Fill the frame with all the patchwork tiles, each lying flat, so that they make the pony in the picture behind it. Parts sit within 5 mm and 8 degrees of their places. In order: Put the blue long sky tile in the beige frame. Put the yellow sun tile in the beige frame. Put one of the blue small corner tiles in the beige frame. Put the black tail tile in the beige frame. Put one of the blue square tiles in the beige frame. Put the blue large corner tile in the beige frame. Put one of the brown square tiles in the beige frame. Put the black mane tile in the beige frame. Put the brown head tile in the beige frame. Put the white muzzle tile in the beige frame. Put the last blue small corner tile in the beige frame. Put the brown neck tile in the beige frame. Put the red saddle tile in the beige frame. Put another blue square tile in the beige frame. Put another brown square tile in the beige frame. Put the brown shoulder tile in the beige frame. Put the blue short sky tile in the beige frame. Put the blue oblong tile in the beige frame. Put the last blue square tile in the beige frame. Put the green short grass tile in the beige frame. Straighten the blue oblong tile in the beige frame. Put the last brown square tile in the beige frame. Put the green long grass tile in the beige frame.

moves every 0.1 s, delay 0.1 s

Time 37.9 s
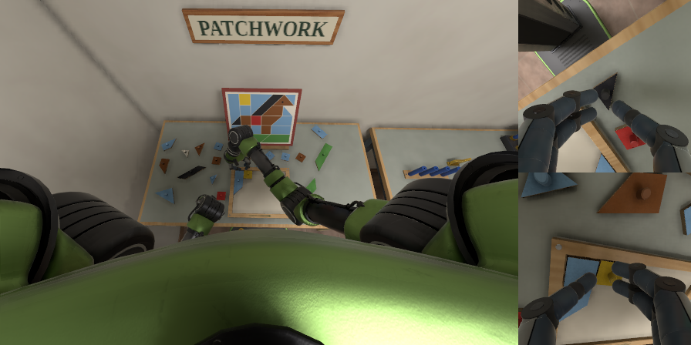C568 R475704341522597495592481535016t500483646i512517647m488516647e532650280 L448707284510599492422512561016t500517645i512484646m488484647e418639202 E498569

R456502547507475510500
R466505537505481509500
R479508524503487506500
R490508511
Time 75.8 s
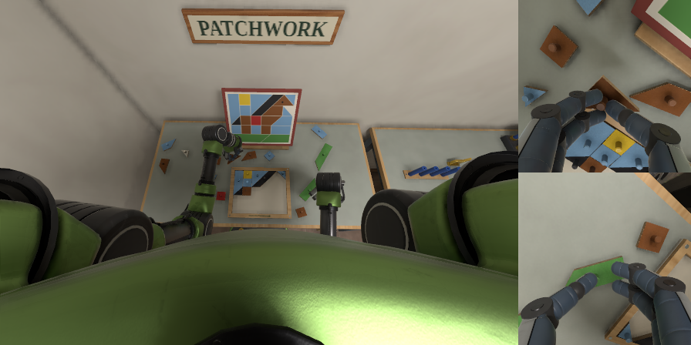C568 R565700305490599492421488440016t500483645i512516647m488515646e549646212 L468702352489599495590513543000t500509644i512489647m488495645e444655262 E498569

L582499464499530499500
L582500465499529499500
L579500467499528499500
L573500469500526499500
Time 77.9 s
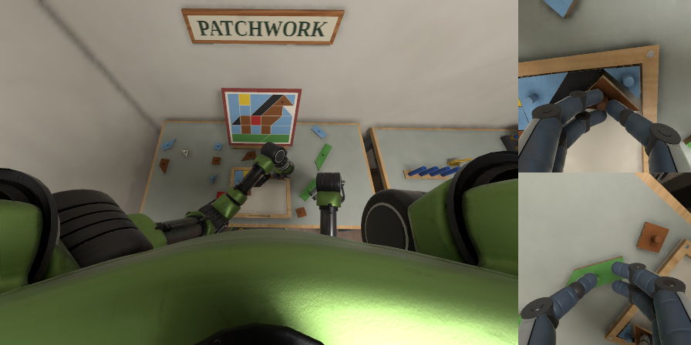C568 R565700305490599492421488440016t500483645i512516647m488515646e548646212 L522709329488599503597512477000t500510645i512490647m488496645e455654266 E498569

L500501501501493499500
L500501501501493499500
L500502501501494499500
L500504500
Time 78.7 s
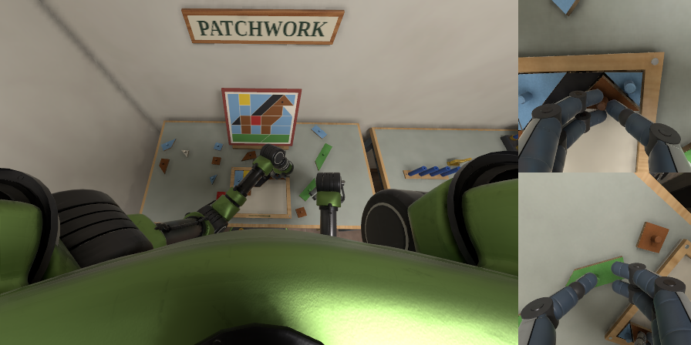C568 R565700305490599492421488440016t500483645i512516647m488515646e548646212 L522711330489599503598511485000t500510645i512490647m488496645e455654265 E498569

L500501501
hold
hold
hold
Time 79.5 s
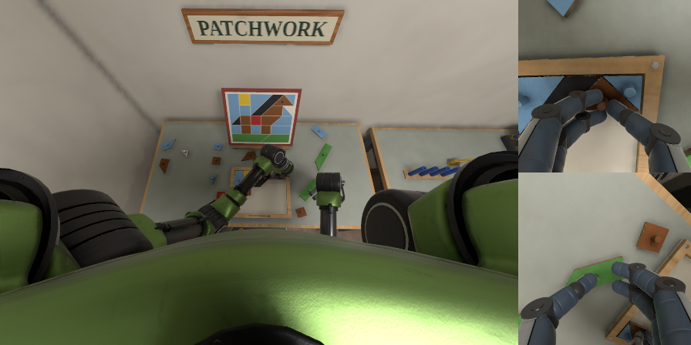C568 R565700305490599492421488440016t500483645i512516647m488515646e548646212 L522712331489599503598511485001t500510645i512489647m488496645e455654265 E498569

Lt500504500i500497500m500496500
L500497499t500505500i500495500m500495500
L500491499t500505500m500491501
L499484499i500498499
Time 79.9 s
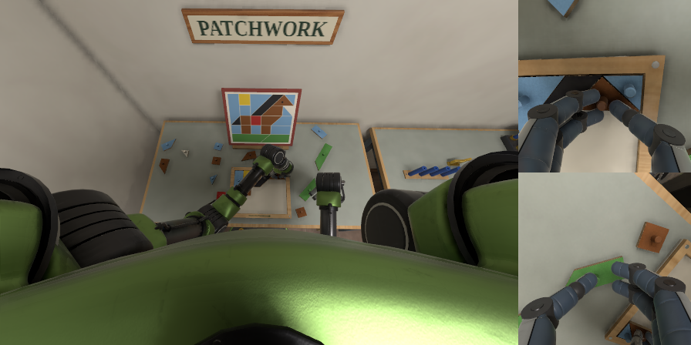C568 R565700305490599492421488440016t500483645i512516647m488515646e548646212 L522712330489599503598511485009t500515645i512485647m488492645e455654265 E498569

L497479500t500501500m500494501
L493477501m500497501
L484482504500499500500
L473489507
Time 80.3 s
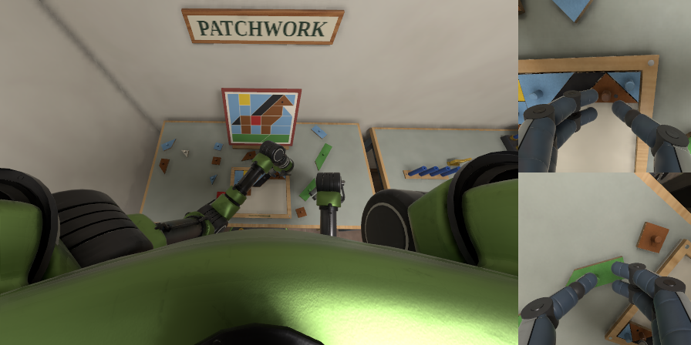C568 R565700305490599492421488440016t500483645i512516647m488515646e548646212 L521705331489599503598511485015t500517645i512484646m488485646e455654265 E498569

L457496511500498500500
L444499514500497500500
L432500518500496501500
L425499520500496501500
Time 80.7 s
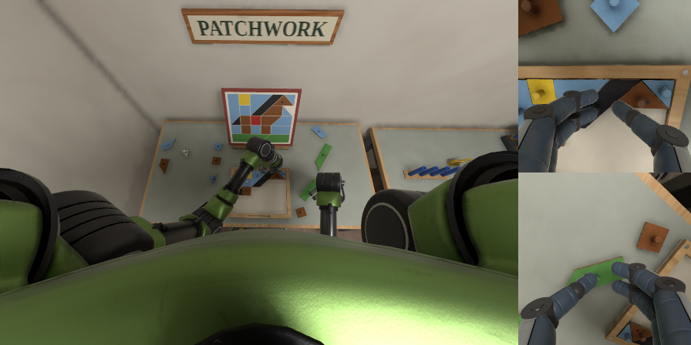C568 R565700305490599492421488440016t500483645i512516647m488515646e548646212 L507704335490599503599510488015t500517645i512484646m488484646e451655263 E498569

L420500522500496501500
L418500522500496501500
L417500523500496501500
L418499523500496501500
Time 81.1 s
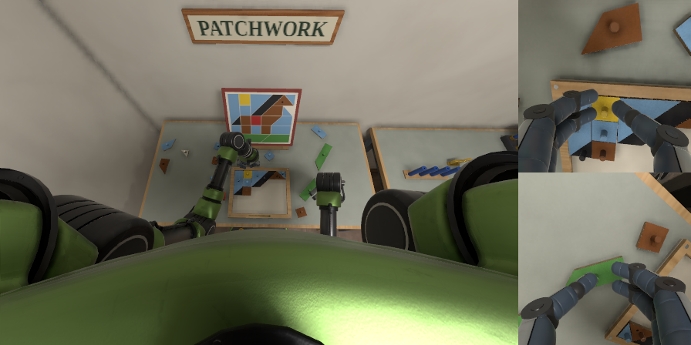C568 R565700305490599492421488440016t500483645i512516647m488515646e549646212 L480704342490599502599511492015t500517645i512484646m488484646e445655260 E498569

L417499523500496501500
L417499523500496501500
L417500523499496502500
L417500523499496502500
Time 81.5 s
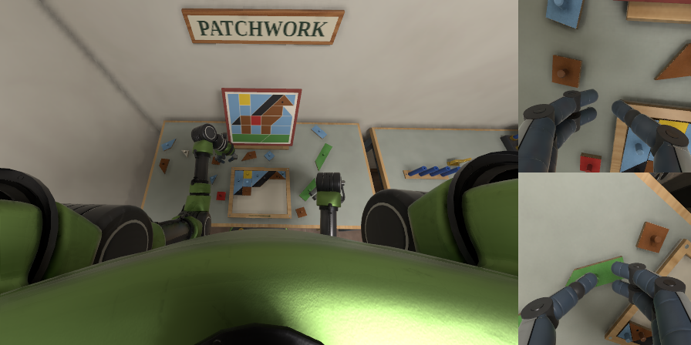C568 R565700305490599492421488440016t500483645i512516647m488515646e549646212 L456704349490599501599510497015t500517645i512484646m488484646e442655263 E498569

L417500523499496502500
L417499523500495501500
L419499523500496501500
L422498521500496501500
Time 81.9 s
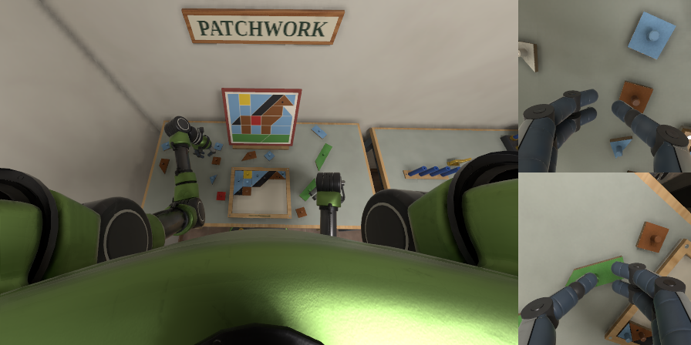C568 R565700305490599492421488440016t500483645i512516647m488515646e549646212 L425704358489599500599511502015t500517645i512484646m488484646e437653273 E498569

L431499519500497501500
L441499516500497501500
L456501512500497501500
L469502508
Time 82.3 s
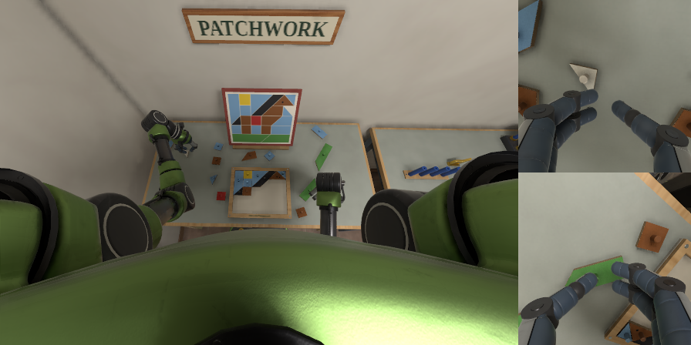C568 R565700304490599492421488440016t500483645i512516647m488515646e549646212 L402704364489599499599511506015t500517645i512484646m488484646e427648284 E498569

L482505504
L491507501
L497508500
L500507499
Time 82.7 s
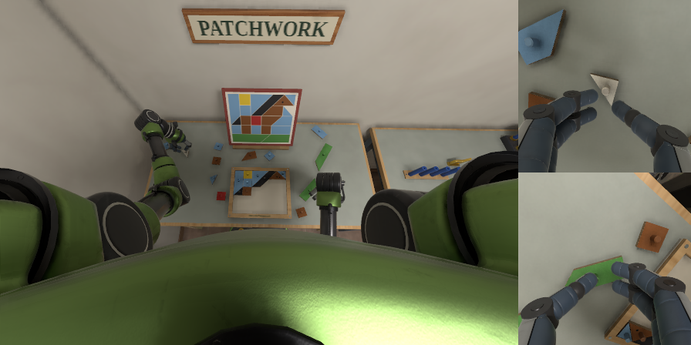C568 R565700304490599492421488440016t500483645i512516647m488515646e549646212 L395706366489599499599512507015t500517645i512484646m488484646e423645288 E498569

hold
hold
hold
hold
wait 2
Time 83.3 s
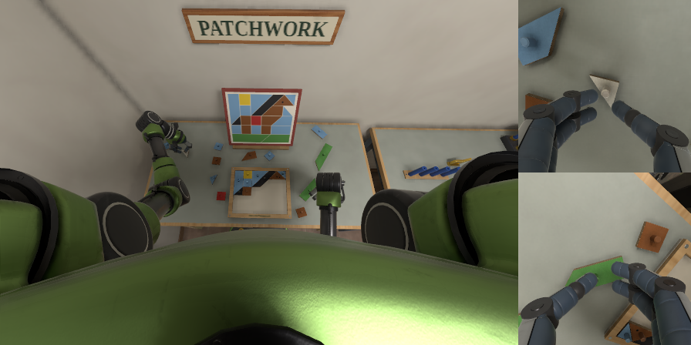C568 R565700304490599492421488440016t500483645i512516647m488515646e549646212 L395708366488599499599512507015t500517645i512484646m488484646e423645288 E498569

hold
L501499499
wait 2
L501505500
L500510500
L500515500
L500515500t500497500i500503500m500504500
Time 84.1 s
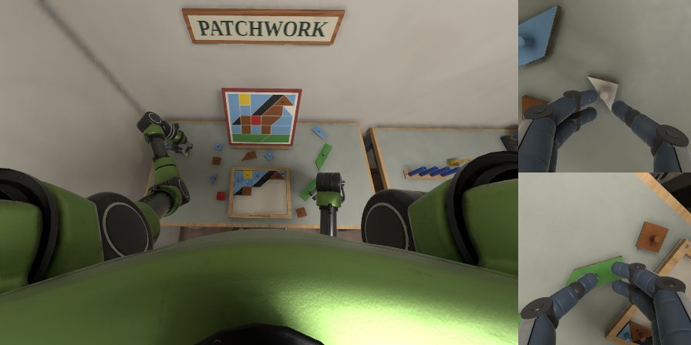C568 R565700304490599492421488440016t500483645i512516647m488515646e549646212 L396710366488599499599512507015t500517645i512484646m488484646e423645288 E498569

L500513499t500496500i500504500
L500509499i500504500m500505500
L500505499t500496500i500504500m500505500
Lt500496500i500504500m500505500
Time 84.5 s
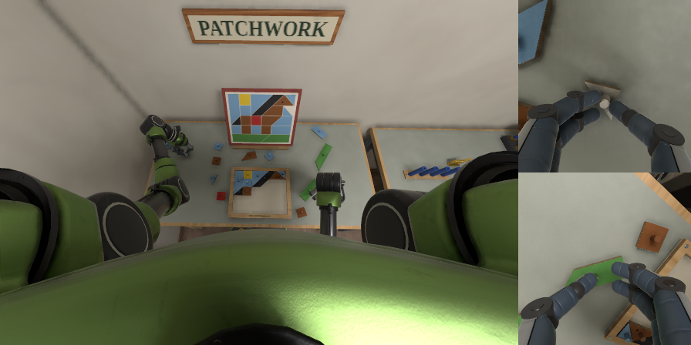C568 R565700304490599492421488440016t500483645i512516647m488515646e549646212 L395714366488599499599512507008t500513645i512488646m488489647e423645289 E498569

Lt500501500i500499500m500505500
Li500499500m500505500
Lt500498499i500503499m500501499
Lt500495499i500505499m500501499
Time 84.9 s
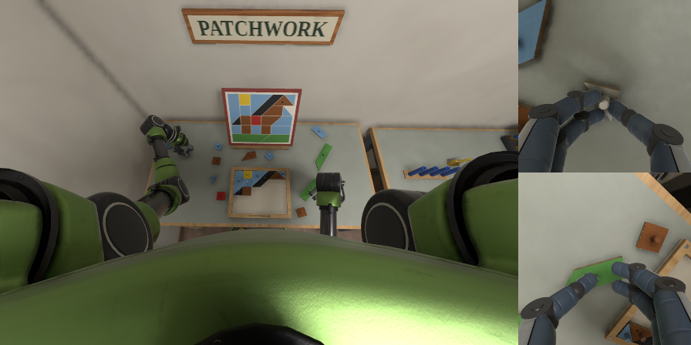C568 R565700304490599492421488440016t500483645i512516647m488515646e549646212 L395714366488599499599512507004t500512645i512488647m488495646e422645289 E498569

hold
hold
L501490499i500506498m500501499
L501479499
L503468499t500498499
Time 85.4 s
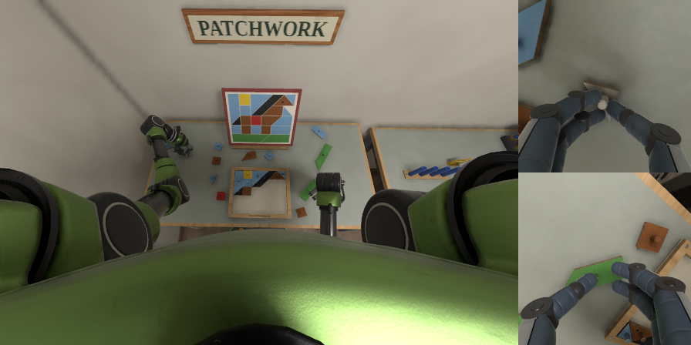C568 R565700304490599492421488440016t500483645i512516647m488515646e549646212 L395714366488599499599512507001t500510645i512488647m488495646e423645289 E498569

L508465497t500499500i500504499m500499501
L518473493
L529484489
L545494484t500497499
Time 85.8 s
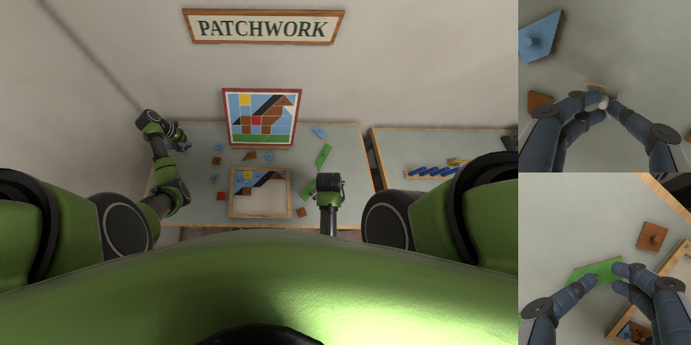C568 R565700304490599492421488440016t500483645i512516647m488515646e549646212 L398704366488599499599512507002t500511645i512488647m488495646e424646287 E498569

L558498480
L571499476500499500500
L579499473
L585499471
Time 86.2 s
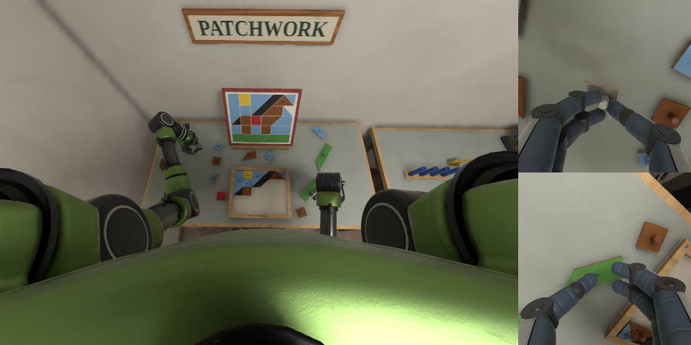C568 R565700304490599492421488440016t500483645i512516647m488515646e549646212 L415702360488599499599512507002t500511645i512488647m488494646e433651278 E498569

L587499470t500497499i500505498m500501500
L587500470t500496499
L586500470500499499500i500506498m500502499
L586500470t500496498
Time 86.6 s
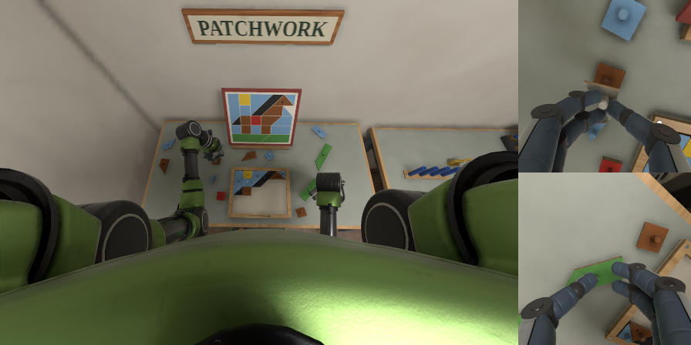C568 R565700305490599492421488440016t500483645i512516647m488515646e549646212 L444702351487599499599513508002t500510645i512489647m488495646e441655265 E498569

L587500470t500496498
L588500470
L587500470
L587499470
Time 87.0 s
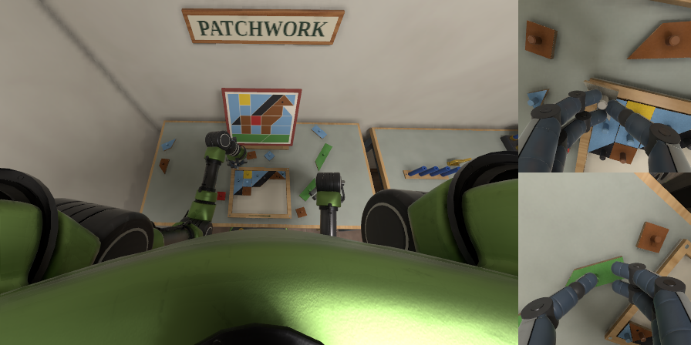C568 R565700305490599492421488440016t500483645i512516647m488515646e549646213 L473702341487599499599513509000t500510645i512488647m488496645e444656257 E498569

L587500471500499499500
L586500471
L583500473
L574499475
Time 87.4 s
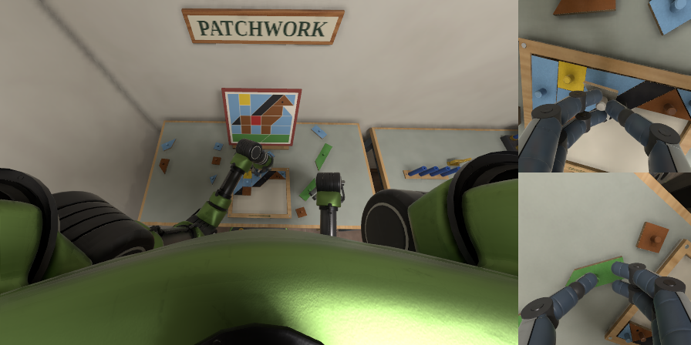C568 R565700305490599492421488440016t500483645i512516647m488515646e549646213 L502702331487599499599513510000t500509645i512489647m488496645e447655257 E498569

L563500479
L547503484
L533507489500499498500
L519512493
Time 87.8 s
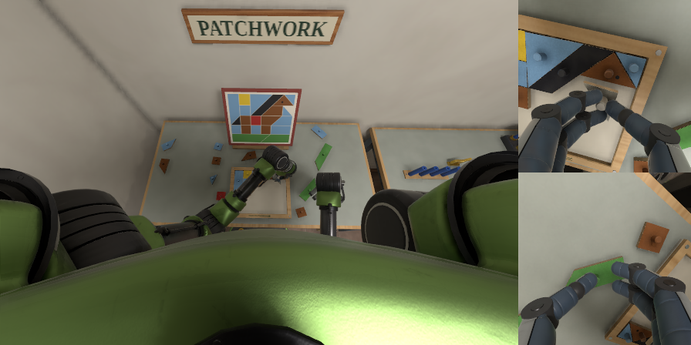C568 R565700305490599492421488440016t500483645i512516647m488515646e548646212 L524703324487599499599513510000t500509645i512489647m488496645e454654262 E498569

L509515496t500498500m500499500
L503515498t500499500
L500512499
L500507499t500498499i500504498
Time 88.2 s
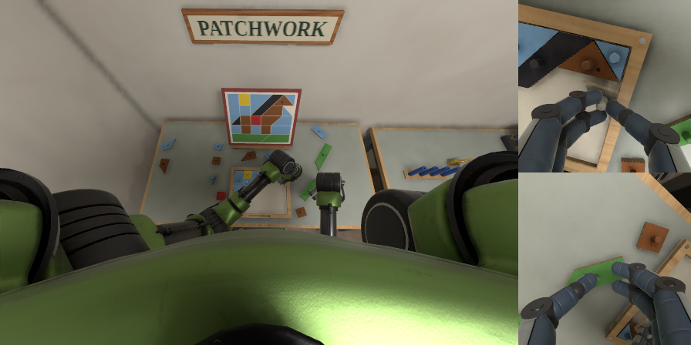C568 R565700305490599492421488440016t500483645i512516647m488515646e548646212 L529707322488599499599512511000t500510645i512489647m488496645e456654262 E498569

hold
hold
L499500500
hold
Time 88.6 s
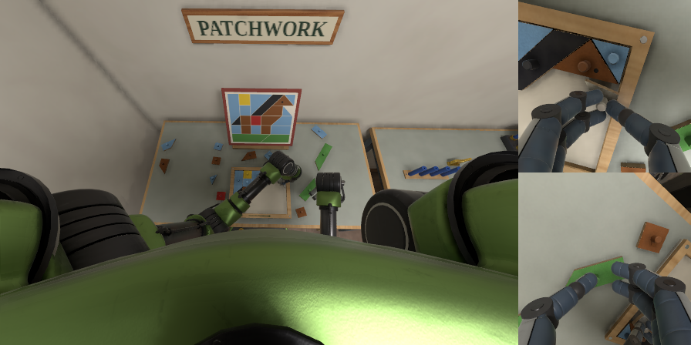C568 R565700305490599492421488440016t500483645i512516647m488515646e548646212 L530709322489599499599512511000t500510645i512490647m488495645e455654262 E498569

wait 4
L498500499
hold
hold
hold
L500500501501493500500
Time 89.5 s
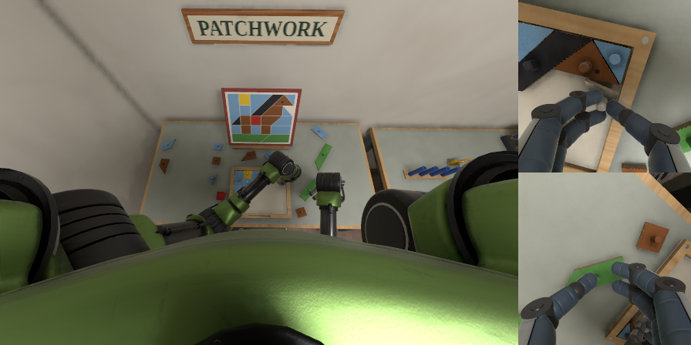C568 R565700305490599492421488440016t500483645i512516647m488515646e548646212 L529709322489599499599512511000t500510645i512490647m488495645e455654262 E498569

L501500501501486500500
L501501501501485500500
L501502501501489499500
L500505500501494499500
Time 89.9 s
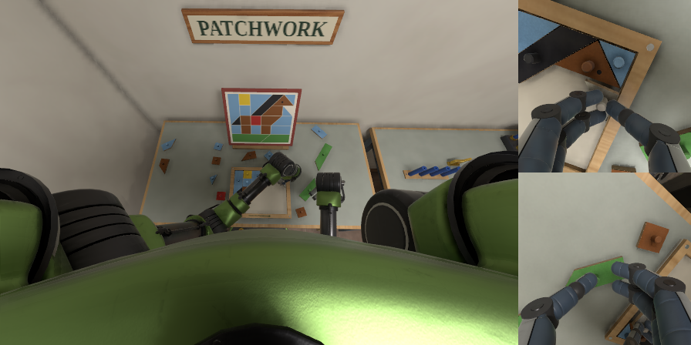C568 R565700305490599492421488440016t500483645i512516647m488515646e548646212 L529710323489599498597512523000t500510645i512490647m488495645e455654262 E498569

L500506500
L500506500
L501505501
hold
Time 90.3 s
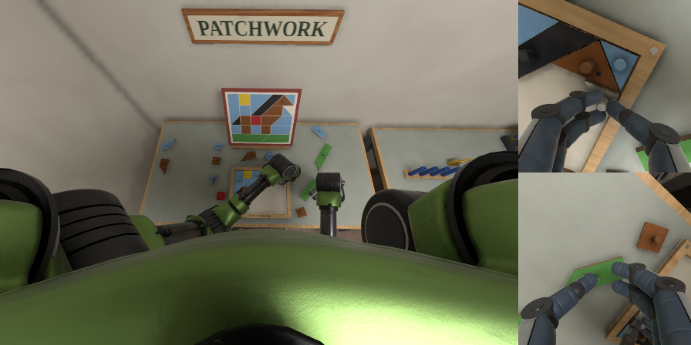C568 R565700305490599492421488440016t500483645i512516647m488515646e548646212 L530712323490599498596511527000t500510645i512490647m488495645e455654261 E498569

hold
hold
hold
R499499499 L499501499i500502499
R498499498501500500500 Lt500500501i500501500
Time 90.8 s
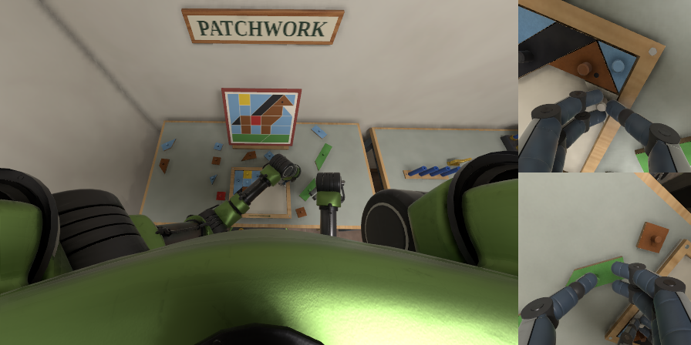C568 R565700305490599492421488440016t500483645i512516647m488515646e548646212 L530712323490599498596511527000t500510645i512490647m488495645e455654261 E498569

R495499497503499500500 L499502499t500502500i500499500m500498500
R492499495506499500500 L499501499t500504500i500497500m500497500
R487499493508498500500 Lt500505500i500496500m500495500
R481500492510498501500 L499498499t500507501i500495500m500492501
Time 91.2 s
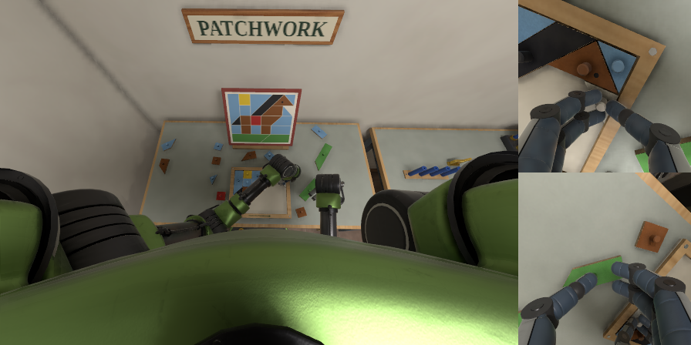C568 R564700304490599495422489439016t500483645i512516647m488515646e549645210 L530713323490599498596510527002t500510644i512488647m488494645e455654261 E498569

R474501491512497502500 L499491500500500501500t500508501m500492501
R469501491512497504500 L499484500499500501500t500507501i500499499
R464501492511497505500 L497477500497500503500t500502501m500497501
R460501494508497507500 L492475499495500504500
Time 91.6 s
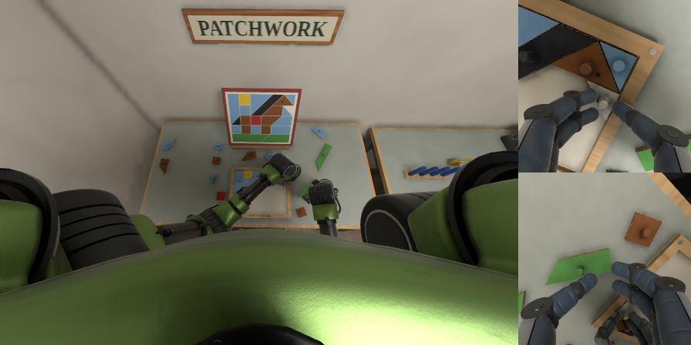C568 R556700302489599507423496436016t500483645i512516647m488515646e558640201 L530710323489599498596511527016t500518645i512484647m488486646e455654262 E498569

R456501497504498507500 L480480499493500505500t500498500
R454502500501499508500 L467487497492500506500i500500501
R451501502499501507500 L448493495491500506500
R449502503497501507500 L433496491492500505500
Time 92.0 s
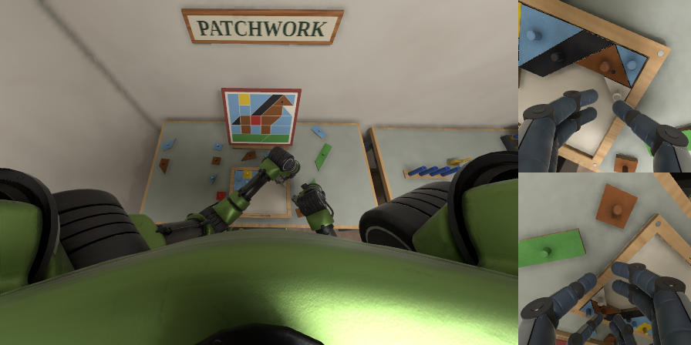C568 R542700301481597513425495434016t500483645i512516647m488515646e575638204 L524704323484598491595518526016t500517646i512484646m488484647e455654263 E498569

R447501504496502506500 L419497487493498503500
R445502504495502505500 L411497483494496501500
R444501505496502505500 L406496480495494500500
R444502504496502505500 L406496477496492499500
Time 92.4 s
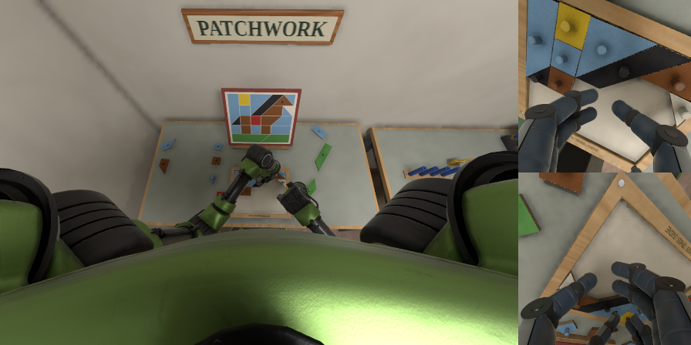C568 R525701302474596511425487436016t500483645i512516647m488515646e582644219 L500702319481597483594523526015t500517645i512484647m488485647e445656254 E498569

R445501505496502504500 L407496474497490499500
R444501505496502504500 L408497473497489498500
R442501508496502503500 L408497472497488497500
R439502512496502503500 L408497472497487496500
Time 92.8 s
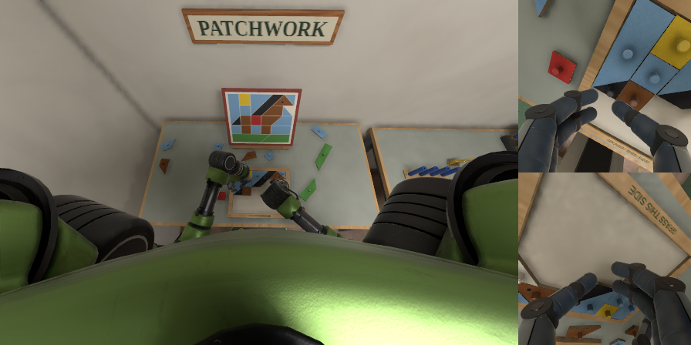C568 R506702304470595507424481438016t500483645i512516647m488515646e576651234 L469701311486596477591522535015t500517645i512484647m488484647e438655236 E498569

R435502517496502502500 L411497471497487496500
R431502522496503501500 L413497471498486495500
R426501527497503500500 L417497468499484495500
R421501532497503500500 L419497465501481496500
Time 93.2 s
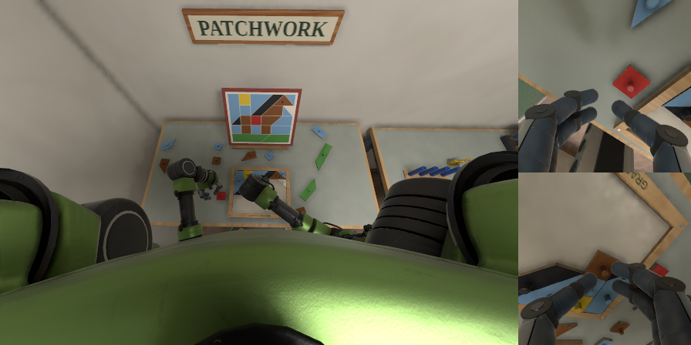C568 R485703309468595504423476441016t500483645i512516647m488515646e560655249 L439700302496596472586517548015t500517645i512484647m488484647e449653227 E498569

R419501535496503498500 L424498461503477499500
R419501535495504495500 L429498457506475502500
R426500533495503492500 L440499458508474507500
R436499529495503490500 L452500460508476511500
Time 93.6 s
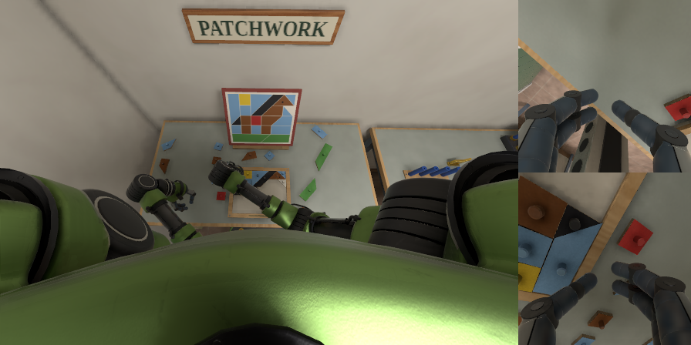C568 R458704320470596500420475445016t500483645i512516647m488515646e534653265 L413699290507597476572511568015t500517645i512484647m488484647e460653233 E498569

R451501522496502489500 L467500468507480513500
R465502515496501490500 L479500476506485513500
R479505508497501491500 L488500485505491511500
R490507504498500493500 L494500492503495508500
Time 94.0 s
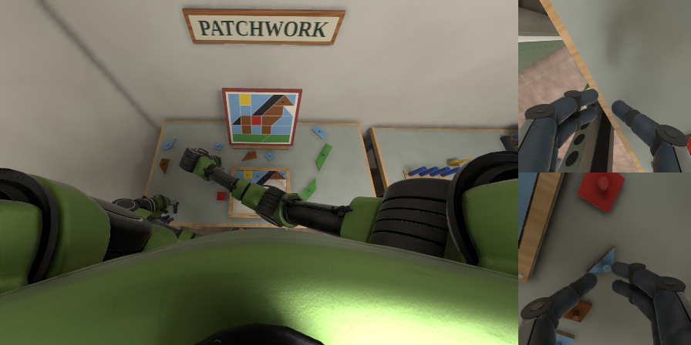C568 R441704328481598496416482449016t500483645i512516647m488515646e509641279 L401699279502599486554511584015t500517645i512484647m488484647e470651238 E498569

R497508501499500495500
R500508500
hold
L501500499
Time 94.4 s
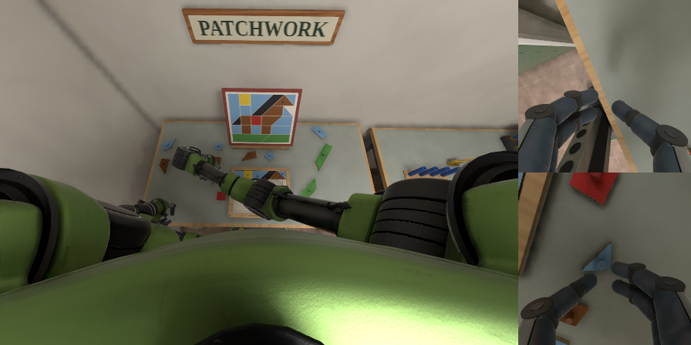C568 R437707330489599494415488449016t500483645i512516647m488515646e502635282 L398699277495599489547512587015t500517645i512484647m488484647e474650238 E498569

R501500499
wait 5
R502499499 L502499499
hold
hold
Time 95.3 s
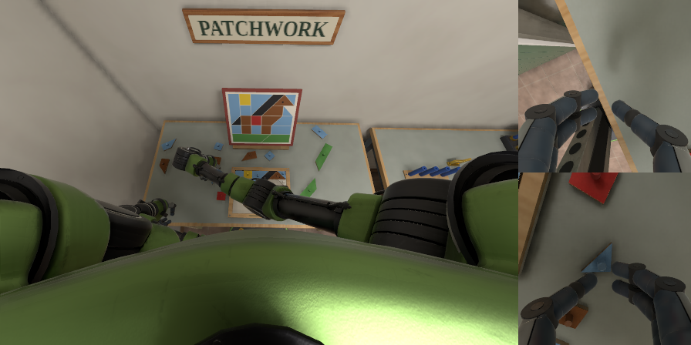C568 R437708330489599494415488449016t500483645i512516647m488515646e502635283 L398700277494599489547512587015t500517645i512484647m488484647e474650238 E498569

hold
R501505499
R502510499
R502515499
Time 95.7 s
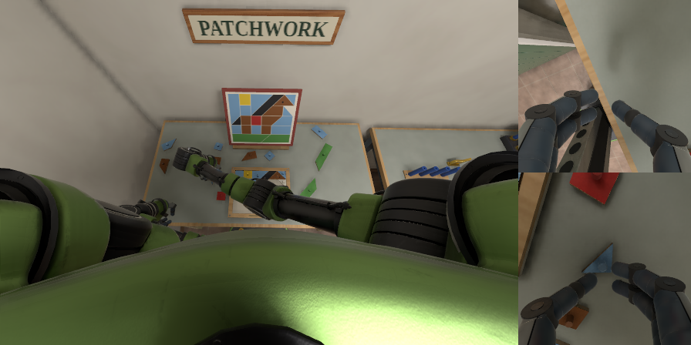C568 R437709330489599494415488449016t500483645i512516647m488515646e502635282 L398700277494599489547512587015t500517645i512484647m488484647e474650238 E498569

R501515500t500504500i500496500m500496500
R501513500t500505500i500495500
R501509500t500505500i500495500m500495500
R501505499t500505500i500495500m500495500
